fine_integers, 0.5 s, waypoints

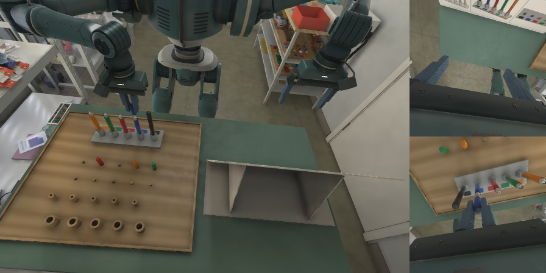R 434 -115 981, 0 -1 -100, 2 -100 1, 14. L 393 396 1043, 0 0 -100, 0 -100 0, 110. Base. Camera 842 98 1420, -60 3 -80, -7 99 9
43381,-11487,98072,31353,236,-42,1387,39312,39615,104325,-31414,-7,-1,11000,0,0,0

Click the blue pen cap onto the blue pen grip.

43566,-11506,96136,31355,240,-32,0,39312,39624,104319,-31416,-6,-3,11000,-4,-6,1
